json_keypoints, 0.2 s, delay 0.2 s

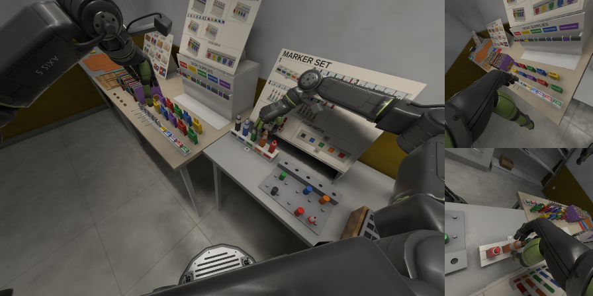R 491 -287 112, 0 0 -100, 15 99 0, 27, tips 14 26 124, 24 68 125, 7 68 125, -10 40 66, -21 39 59. L 555 98 301, 0 0 -100, -100 0 0, 96, tips 15 12 123, 21 -106 124, 4 -106 125, -13 -107 122, -28 -104 102. Base. Camera 99 -19 526, 64 -14 -75, -21 -98 0
{"right": {"points": [491.2, -286.3, 232.4, 487.6, -309.5, 112.4, 494.5, -263.5, 112.3], "thumb": [14.3, 26.2, 123.9], "index": [23.8, 67.6, 124.9], "middle": [6.5, 68.0, 125.2], "ring": [-10.3, 39.8, 65.7], "little": [-21.3, 38.7, 59.4]}, "left": {"points": [555.2, 97.9, 420.6, 497.1, 98.2, 300.7, 613.1, 98.2, 300.5], "thumb": [15.1, 12.0, 123.1], "index": [21.1, -105.6, 124.2], "middle": [4.0, -106.2, 125.3], "ring": [-12.6, -106.9, 121.5], "little": [-28.1, -104.4, 102.2]}, "base": [0.0, 0.0, 0.000]}

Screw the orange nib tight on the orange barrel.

{"right": {"points": [492.6, -285.5, 233.3, 506.2, -301.7, 113.3, 479.3, -269.6, 113.2], "thumb": [15.3, 29.2, 123.9], "index": [23.8, 65.1, 124.9], "middle": [6.5, 64.0, 125.2], "ring": [-9.6, 39.3, 65.7], "little": [-21.0, 38.6, 59.4]}, "left": {"points": [555.4, 98.1, 420.2, 497.3, 98.3, 300.2, 613.3, 98.3, 300.1]}}
